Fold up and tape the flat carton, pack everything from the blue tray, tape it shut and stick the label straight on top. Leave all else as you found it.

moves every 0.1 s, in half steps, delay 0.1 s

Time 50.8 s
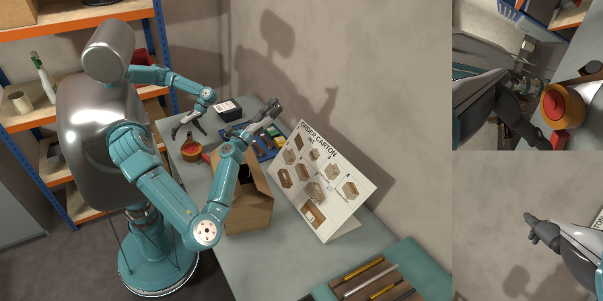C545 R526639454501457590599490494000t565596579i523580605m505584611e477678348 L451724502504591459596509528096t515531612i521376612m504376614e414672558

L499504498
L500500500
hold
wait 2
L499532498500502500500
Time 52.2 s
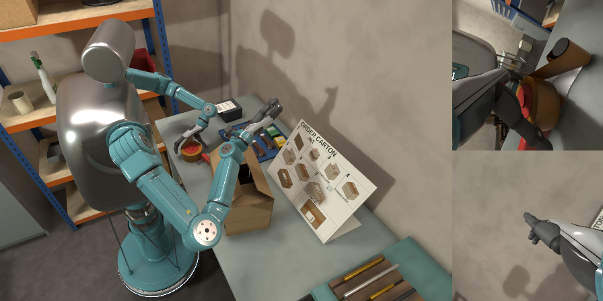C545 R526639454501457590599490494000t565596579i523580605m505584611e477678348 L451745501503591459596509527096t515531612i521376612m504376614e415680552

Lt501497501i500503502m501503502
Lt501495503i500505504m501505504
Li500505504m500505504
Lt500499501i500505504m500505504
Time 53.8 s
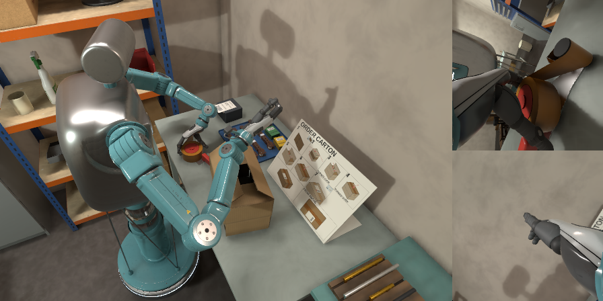C545 R526639454501457590599490494000t565596579i523580605m505584611e477678348 L451745501503591459596509527096t515530612i521390622m504396626e415680552

Lt501469511i500526504m500515500
Lt502471509i499525504m500518499
Lt502465507i499529505m500522498
Li499528505m500522498
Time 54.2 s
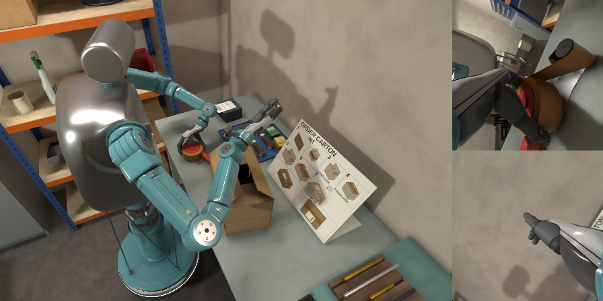C545 R526639454501457590599490494000t565596579i523580605m505584611e477678348 L451745501504591459596508527096t515517620i521398624m504400626e415680553

Lt502470505i499531505
hold
R500496500 L500502500
R498484501e496488501 L500492500e492502490
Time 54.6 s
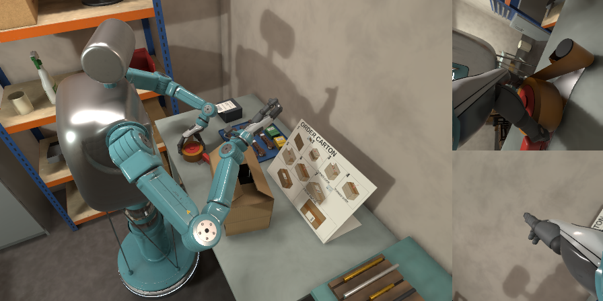C545 R526639454501457590599490494000t565596579i523580605m505584611e477678348 L451744501504591459596508527096t515515621i521393624m504400626e415679553

R498470501e493476503 L501476502e485494482
R497454499e493462503 L500458500t499473504e482482481
R497446499e497454503 L497444499t497473504i498535504e484474485
R500448500e499454503 L500442500e487468488
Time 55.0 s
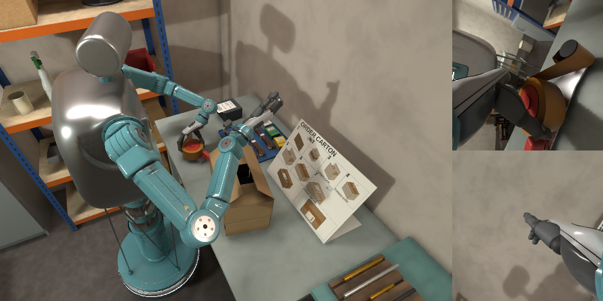C545 R526631454501457590599490494000t565596579i523580605m505584611e477673348 L451738501503591459596509527096t519515621i522396625m503402626e413678550

R500456500e496458501 L500450500e491466488
R500460500e494460502 L500456500t495474503m502520498e493466488
R500458500e496458501 L500454500e493464488
R500458500e494460502 L500456500t494474504m502521499e494464489
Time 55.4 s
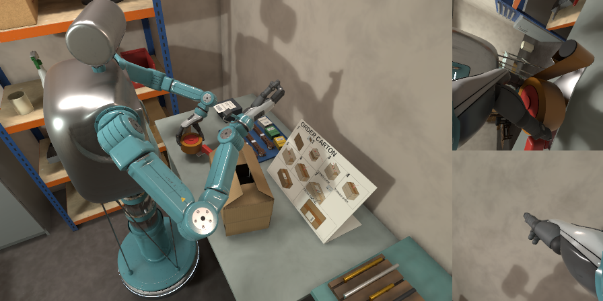C545 R526621454501457590599490494000t565596579i523580605m505584611e476664349 L451728501503591459596509527096t519515621i521397625m503402626e411671547

R500458500e496460501 L500458500t493475503i499531504m502522499e494464489
R500462500e494460502 L500458500t493475503i499533504e494466489
R500460500e497460503 L500456500t493475503e495466487
R500462500e495462504 L500460500e495468487
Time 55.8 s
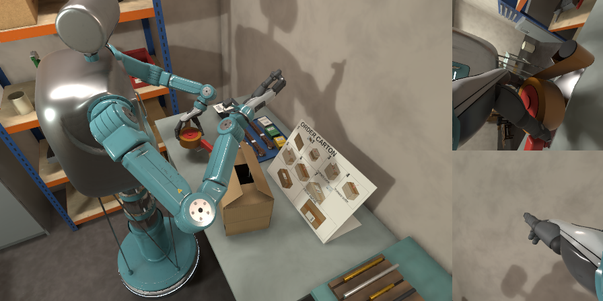C545 R526613454501457590599490494000t565596579i523580605m505584611e475655349 L451719501503591459596509527096t517516621i521395624m504400626e409664544

R502472499e491468504 L500468500e496470484
R503486501e491482504 Le496484484
hold
hold
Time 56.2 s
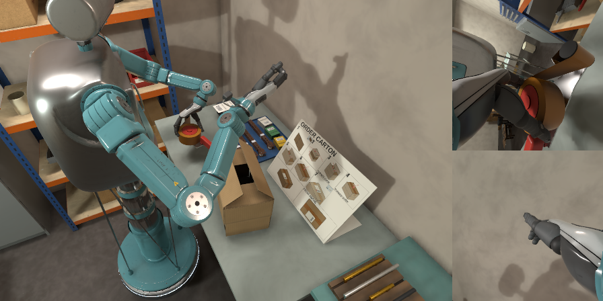C545 R526608454501457590599490494000t565596579i523580605m505584611e474649350 L451714501503591459596509527096t515516621i522396625m504401626e409658541

L500500500t504469502i499523499m500520496
Lt506459496i500528489m500524496
R500500500 L500500500t503486500i501518497m499501501
Lt500493499i501506500m500499502
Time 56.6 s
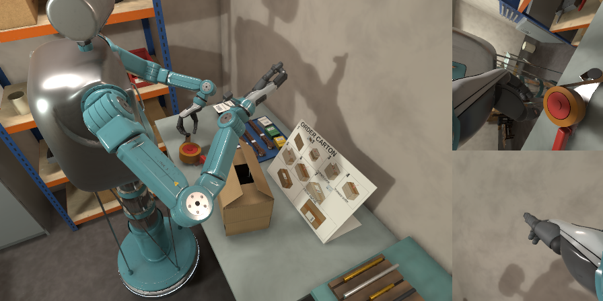C545 R526608454501457590599490494000t565596579i523580605m505584611e474649350 L451714501504591459596509527015t516469624i520444623m505435623e408658541

Lt499501501i501497503m500500502
Li500503500m500504500
Lt500496500i500505500m500505500
Lt500494500m500505500
